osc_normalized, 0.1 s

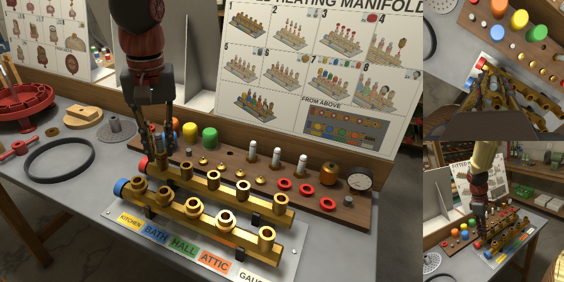R 509 -124 960, 0 0 -100, 33 -94 0, 25. Base. Camera 86 -332 1322, 78 17 -60, 21 -98 -2

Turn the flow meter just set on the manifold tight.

[-0.001, 0.003, 0.000, 0.000, 0.003, -0.344, 0.72, 0.000, 0.000, 0.000]
